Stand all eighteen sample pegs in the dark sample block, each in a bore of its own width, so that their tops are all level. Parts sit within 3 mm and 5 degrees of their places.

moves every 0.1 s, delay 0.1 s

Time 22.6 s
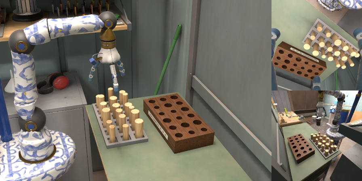C528 R472663572500600501464499593142t500418647i571541647m429541647e393614554

hold
R500497500
R500490500e500491500
R500482500e500482500
R500477500e500478500
R500476500e500479500
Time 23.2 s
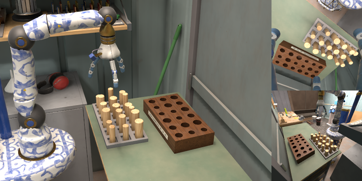C528 R472657573500600501464499593142t500418647i571541647m429541647e393610554

R500479500e500480500
R500486500e499481500
Re499489500
hold
hold
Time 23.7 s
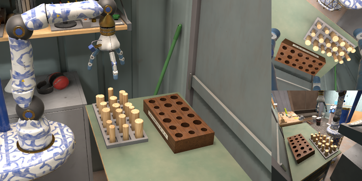C528 R472649573500600501464499593142t500418647i571541647m429541647e393600554

hold
hold
B501500500
B507501500
B517503500
B526505500
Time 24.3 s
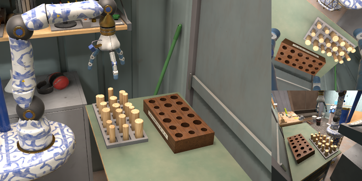C528 R472649573500600501464499593142t500418647i571541647m429541647e394601555

R502500501 B529505500
B527504500
B519503500
hold
hold
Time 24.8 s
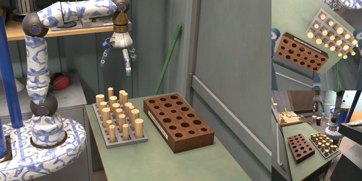C528 R485649580500600501464499593142t500418647i571541647m429541647e406601562

hold
hold
hold
hold
hold
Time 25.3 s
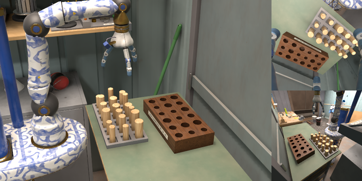C528 R485649580500600501464499593142t500418647i571541647m429541647e406601562

hold
hold
R505498501499497499500
R518495503495492498500
R533493507491485496500
R547491512488479493500
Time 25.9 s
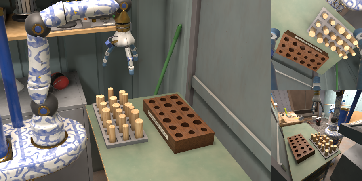C528 R488648581502600497459503591142t500418647i571541647m429541647e409601563

R556488520485474492500
R560488529482472491500e548515528
R559490536480472490500e543519536
R551491542480473490500e537522538
R541492542482477491500e530522536
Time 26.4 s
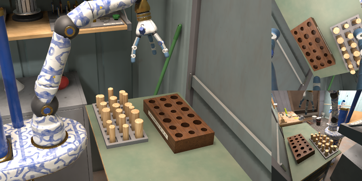C528 R518642593522594474425533557142t500418647i571541647m429541647e434608575

R531494536485482493500e521520531
R520496527489487494500
R509497515494493496500
hold
hold
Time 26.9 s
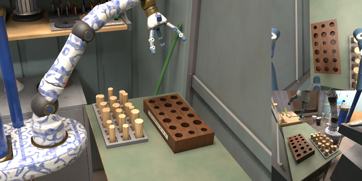C528 R533639609541583462417551523142t500418647i571541647m429541647e445617589

hold
hold
R495508499502499501500t500504500i496498500m504498500
R489518497505498503500t500510500i492495500m509495500
R482527494508498505500t500512500i490494500m510494500
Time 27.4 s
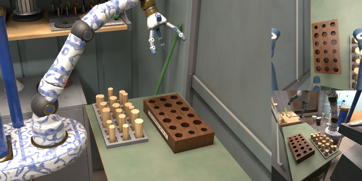C528 R532641609541583463417551523142t500419647i570540647m430540647e443616588

R477534493511498507500t500510500i491495500m509495500
R474539493512497508500t500507500i491495500m509495500
R473540493512497508500t500505500i491495500m509495500
R473540493513497508500t500505500i491495500m509495500
R473540493513496508500t500506500i491495500m509495500
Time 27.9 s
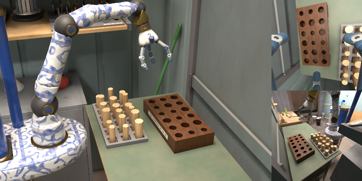C528 R519660606532593481411536527111t500435647i554531647m446531647e430606575

R474541493512496508500t500507500i491495500m509494500
R475542493512497508500t500508500i490494500m510494500
R477543494512497508500t500508500i490494500m510494500
R478544494513497509500t500508500i490494500m510494500
R481544494513497509500t500508500i490494500m511494500
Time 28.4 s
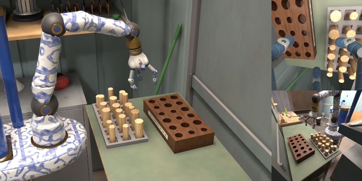C528 R505684603519598505405517527082t500446647i540523647m460523647e421603568

R484544495512497507500t500509500i491495500m506497500
R489541496509497506500t500512500i495497500m505497500
R493535497507498505500t500512500i496498500m503498500
R497527499t500502499i496497499m504497499
R499518500t500508497i487493495m514492495
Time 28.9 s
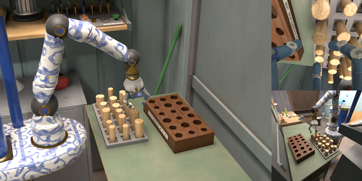C528 R497707601506597525403500524055t500462647i529517647m470517647e426604566

R500508500t500502500i499500500m502499500
Rt500508499i494497498m506497498
Rt500501501i506503502m494504502
Ri505503501
R500501500
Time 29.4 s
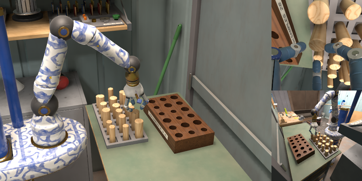C528 R497712601505597525403499524040t500469646i522513645m477513645e429605567

R500506501
R501513501
R501519500
R500522500t500502500i498499500m502498500
R500518500t500504500i496498500m504497500
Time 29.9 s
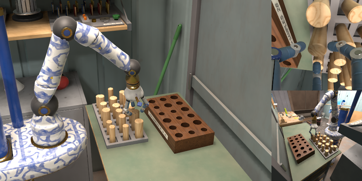C528 R497717601505597525403499524048t500468646i528516646m472516647e432606567

R500514500t500504500
R499508500t500504500i496498500m504498500
Rt500504500i497498500m505498500
Rt500504500i497498500m502499500
Rt500501500m503498499
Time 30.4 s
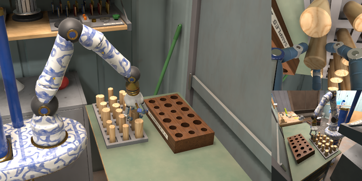C528 R497724602505597525403499524038t500473647i523514646m477513647e436608568

R500497500t500505498i493495497m508495496
R500487500t500509496i488493494m513492494
R501474500t500511496i486492494m514492494
R502461500i487493494m513492494
R505453502500501500500t500510496
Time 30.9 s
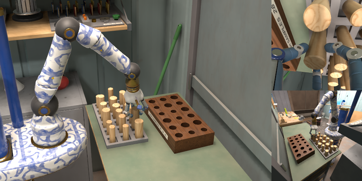C528 R497719602505597525403499524035t500474646i522513646m478513646e433606567

R518459507500507500500
R532470512499514501500
R540482514499517502500
R540489515499518501500
R540494516499519500500
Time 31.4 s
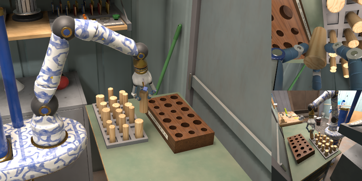C528 R510699606508597523409498541035t500474646i522513646m478512646e433606569

R540497515499519500500
R540499515499519500500e526518520
R540500516499519499500
R539500516499519499500
R540501515500519500500
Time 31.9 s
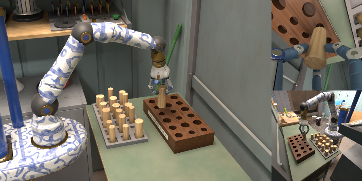C528 R532697615514598516429498570035t500474646i522513646m478512646e448616578

R541503515500519500500
R540505515499519499500
R538508515499518499500
R534512513499515500500
R522516508500509499500
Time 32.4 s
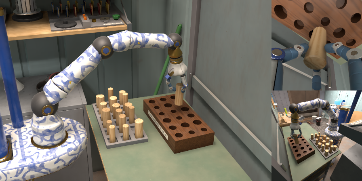C528 R553699623517598509458499591035t500474646i522513646m478512646e466636589

R510516504
R502507501
hold
hold
hold
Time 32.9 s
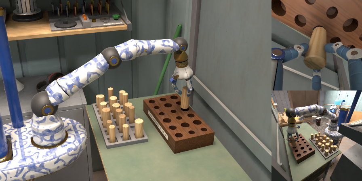C528 R559705625518598507466500594035t500474646i522513646m478512646e472647591

R501503500501500499500i488493495m512492495
R501507500501500498500
R500509500
R500510500500500499500
R500514500
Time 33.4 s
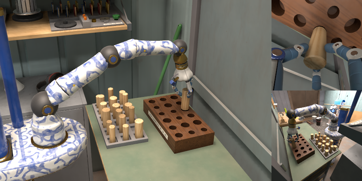C528 R560708625520598508466499594035t500474646i522513646m478512646e471645591

R500518500
R500522500
R500524500
R500521500
R500516500
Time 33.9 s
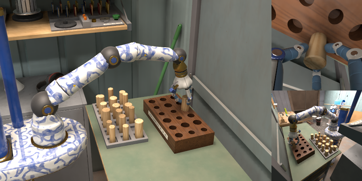C528 R560719625520598508466499594035t500474646i522513646m478512646e471646592

R500509500
hold
hold
hold
R500501500500501500500t500505498i494496498m506496498
Rt500500501i499500500m501500500
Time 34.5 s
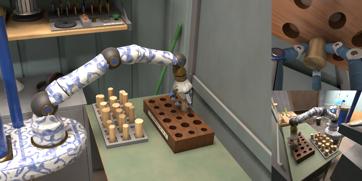C528 R560723625521598508466499594035t500474646i522513646m478512646e472647592

R500500500500501500500t500499500i501501500m499500500
R500497500t500499500i501501500m499501500
R500489500t500498500i502501500m498501500
R498478500t500498500i502501500m498501500
R492468499t500497500i503502500m497501500
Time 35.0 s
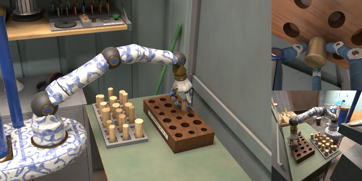C528 R560721625521598508467499594040t500471647i524514646m476514647e472647592

R483464498500500501500t500503500i499499500m501499500
R469471496499501503500t500504499i496498499m505498499e475466500
R457483495498501504500t500502500i499499500m502499500
R452493495498501504500t500502499i498499499m503499499
R452500494498501505500t500506498i494496498m507496497
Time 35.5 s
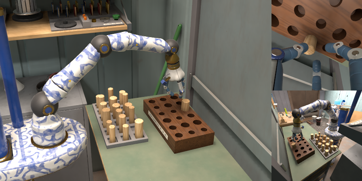C528 R547707624518598507468499595037t500473646i523514646m478513646e460631591

R452505493498501505500t500501500i500499500m501499500
R451507494498501505500t500502499i497498499m504498499
R451508494498501505500t500497502i503502502m496502502
R452509494498501505500t500498501
R452510495498501505500
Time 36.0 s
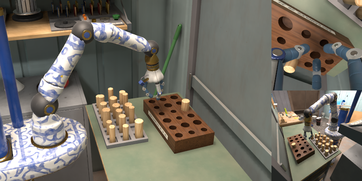C528 R520709620512599504470500595031t500476645i521512645m481511645e444616588

R453510494498501505500
R459510495498501504500m499501500
R466509496499501504500
R477508497
R486507498
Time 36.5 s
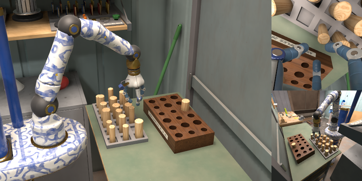C528 R497714618505600501472500596037t500474646i523513647m477513647e432609583

R494505499499500501500
hold
hold
hold
R500509501
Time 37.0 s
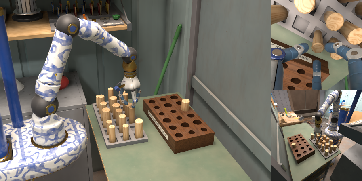C528 R493716617504600500472501596037t500474646i523513647m477513647e431608583

R499519502t500502500i497498500m502499500
R500523502t500504500i495497500m504497500e507507511
R500520501t500504500
R500511500t500504500i495497500m504497500
Rt500504500i495497500m504498500
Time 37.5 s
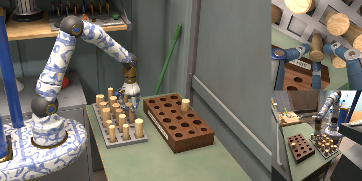C528 R493725618503600500472501596029t500477646i519511647m480511647e435611587

Rt500505500i495497500m505498500
R500500500t500502499i497498498m503499498
R500498500t500505497i492495495m508495496
R500488500t500509495i487492492m513492493
R500475500t500511495i486492492m513492493
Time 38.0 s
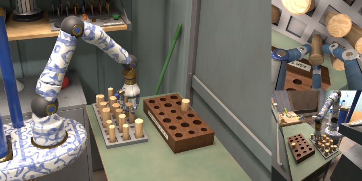C528 R493726618504600500472501596024t500479646i517509647m483510646e435611587

R501462498
R506454496t500510496i487493493
R519460488
R533471479
R543482473500499501500
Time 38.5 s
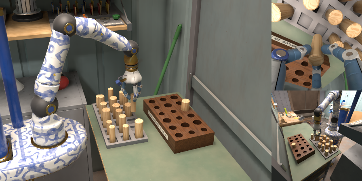C528 R497706615504600501472501596023t500480646i516509646m483509646e429607581

R545489472
R545494471500499500500
R545497471500498499500
R546499471
R546500471499499500500
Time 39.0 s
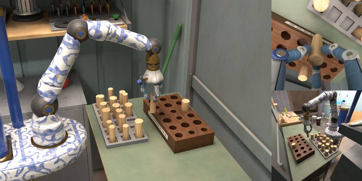C528 R521700600503600501469500595023t500480646i516509646m483509646e444613580

R546501471500499500500
R546502471500499499500
R545503471500499499500
R545505473500499499500
R541509475500499499500
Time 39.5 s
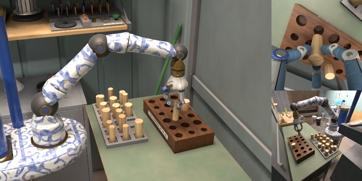C528 R547701584502600501467500594023t500480646i516509646m483509646e465629576

R533512479500499499500
R520514488
R509514496
R502508499
hold
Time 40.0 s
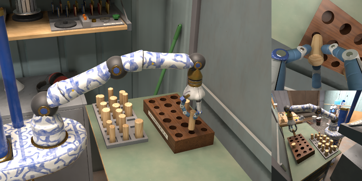C528 R561707575502600501466500594023t500480646i516509646m483509646e478648570

R500500500
hold
hold
R500502500500500498500
R500505499500500496500
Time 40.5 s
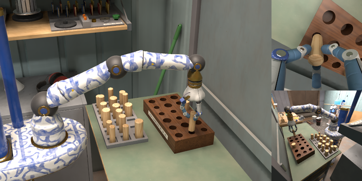C528 R561708575503600501466500594023t500480646i516509646m483509646e478647570

R499507499
R499509500
R500513500
R500515500
R500517500
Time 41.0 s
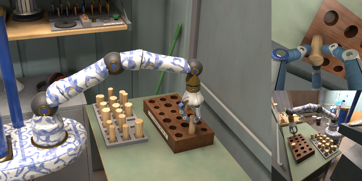C528 R561714575506600501466501594023t500480646i516509646m483509646e476644571

R500518500e501504505
R501516500
R500512501
R500506500
hold
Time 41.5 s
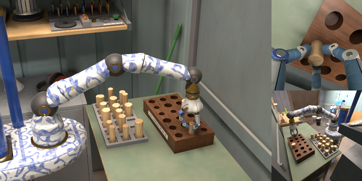C528 R561722575506600501466501594022t500480646i516509646m483509646e477646572

hold
R500500500500501500500t500505498i494497497m506496497
Rt500501500i499500500m501500500
R500500500500501500500t500499500i501500500m499500500
R500497500t500498500i501501500m499501500
R500488500t500498500i501501500m498501500
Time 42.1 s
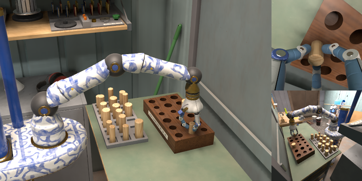C528 R561722575506600501467501594025t500479646i517510646m482510646e477646572

R499476500t500497500i502501500m498501500
R493466501t500497500i503502500m497501500
R484463503t500499500i502501500m498501500
R468474507500501501500t500494500i507504500m494504500
R454490509500502502500t500493500i508505500m493504500
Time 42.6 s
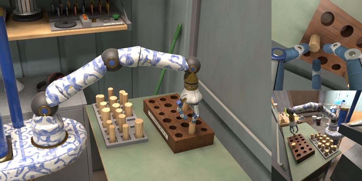C528 R558709575506600501467502594032t500475646i520511646m479512646e473639572

R449500511m494504500
R449505511500501502500
R449509510500501503500
R449510510500501503500
R450511510499501503500
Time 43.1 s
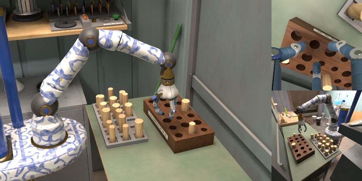C528 R534708580505600501470501595048t500468646i528516646m472516647e452618575

R451511510499501503500
R455511510
R462510508500501502500
R474509505
R486508503e495498504
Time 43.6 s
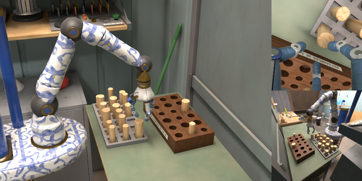C528 R506714586502600500472501596049t500468646i528516646m472516647e436609574

R494505502
hold
hold
hold
R500509499
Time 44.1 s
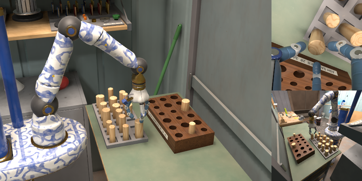C528 R502717587501600500472500596049t500468646i528516646m472516647e435608575

R500518499t500503500i498499500m502499500
R500521500500500501500t500505500i496498500m504498500
R500518500m504498500
R499511500t500505500i496498500m504498500
Rt500505500i496498500m504498500
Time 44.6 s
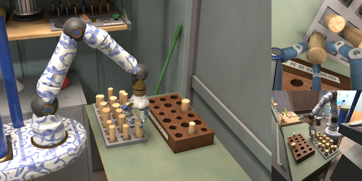C528 R502724586500600500472500596043t500472646i526515646m474515647e440610577

R500500500t500505500i496498500m504497500
Rt500501500i499499500m501499500
Rt500505498i494496497m506496497
Rt500509496i489493495m512493495
R500494500t500511495i486492494m514492494
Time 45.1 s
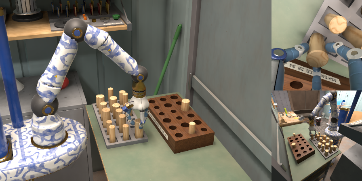C528 R502726586500600500472500596036t500475647i523514647m477513647e440611577

R500483500
R500471500i487492494
R501460502
R508458509
R518465522
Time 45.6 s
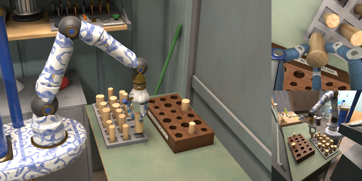C528 R502714587500600500472500596034t500476646i522514646m478513646e434608574

R526476532500499501500
R530484537500498500500
R531490538
R531493540501498500500
R532496540
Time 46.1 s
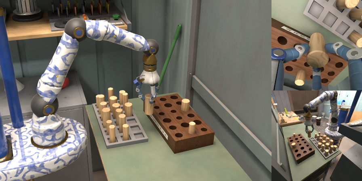C528 R516701603500600500470500595034t500476646i522513646m478513646e442612581

R532498539500499499500
R531499539500498499500
R532501539
R530507536501499499500
R524513530501499499500
